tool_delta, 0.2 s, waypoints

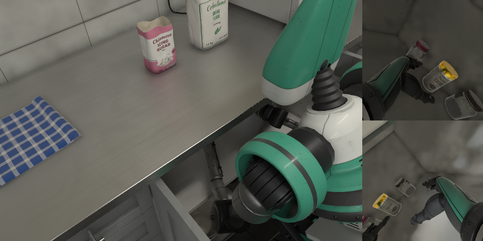R 123 860 1009, -91 26 31, 32 1 95, 96, tips 15 -12 123, 21 104 125, 4 106 125, -13 107 122, -28 103 103. L -122 870 989, -9 27 96, 100 -1 10, 96, tips 16 12 123, 21 -104 125, 4 -106 125, -12 -107 122, -28 -104 102. Camera 944, -7 68 73, 99 10 0

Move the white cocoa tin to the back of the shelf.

R500500500499500500500t500500501i500501500m500500500r500500500l500500499 L490513448498501501500t500500500i500499499m500499500r500500500l499500500
